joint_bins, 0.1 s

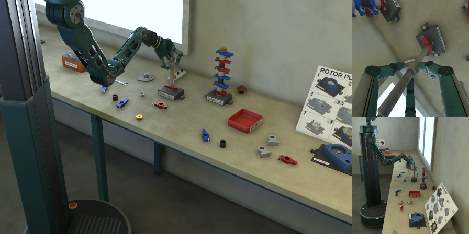R joints -62 22 96 -38 -66 -109, 400 474 185, 27 50 -82, -96 5 -29, 38, tips 0 -28 151, 23 13 151, -23 13 151. Torso joints 732. Base. Camera 596 -1373 1037, -8 84 -53, 99 10 2

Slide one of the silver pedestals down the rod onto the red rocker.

128 126 120 124 136 136 61 128 128 128 127 127 127 128 128 128 128 128 128 128
